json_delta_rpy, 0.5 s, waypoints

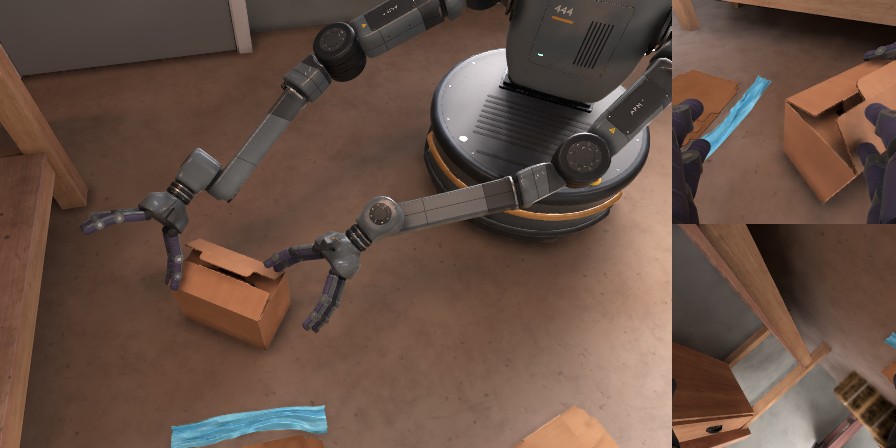R 858 -748 260, 94 -19 -29, -11 64 -76, 151, tips 22 -114 156, 22 116 158, -22 115 159, -22 -115 159. L 761 -385 221, 73 -50 -47, -56 -83 0, 151, tips 22 88 176, 22 -88 176, -22 -88 176, -22 88 176. Camera 1224 -82 1279, -52 -23 -82, -40 91 0

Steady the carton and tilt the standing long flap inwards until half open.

{"right": {"position": {"x": 0.8, "y": -1.9, "z": 4.0}, "rotation": {"roll": -0.8, "pitch": 0.0, "yaw": 0.3}, "thumb": {"thumb_x": 0.0, "thumb_y": -0.1, "thumb_z": -0.1}, "index": {"index_x": 0.0, "index_y": 3.6, "index_z": -2.9}, "middle": {"middle_x": 0.0, "middle_y": 6.0, "middle_z": -5.1}, "ring": {"ring_x": 0.0, "ring_y": -0.7, "ring_z": -0.6}}, "left": {"position": {"x": -6.3, "y": -0.6, "z": 4.0}, "rotation": {"roll": 0.1, "pitch": 0.0, "yaw": 0.1}, "ring": {"ring_x": 0.0, "ring_y": -2.0, "ring_z": 1.0}}}
